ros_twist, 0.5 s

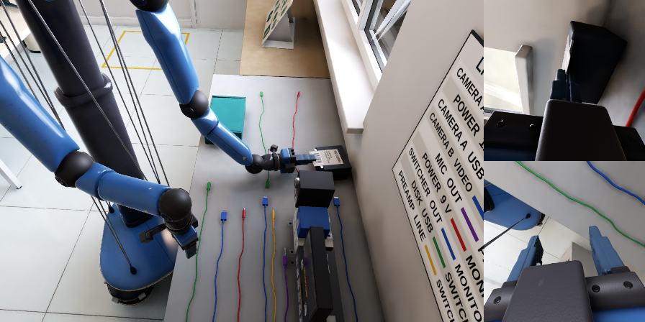R 478 0 880, -9 0 -100, 100 1 -9, 67. L 446 580 815, 52 86 1, 0 1 -100, 0. Base. Camera 905 -132 1720, -51 41 -75, 62 79 1

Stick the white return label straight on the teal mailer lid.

right_twist: {linear: {x: 0.000, y: 0.000, z: 0.000}, angular: {x: 0.00, y: 0.00, z: 0.00}}
right_gripper: {position: 0.067}
left_twist: {linear: {x: -0.015, y: -0.024, z: 0.080}, angular: {x: 0.00, y: 0.00, z: 0.00}}
left_gripper: {position: 0.000}
cmd_vel: {linear: {x: 0.000, y: 0.000}, angular: {z: 0.000}}
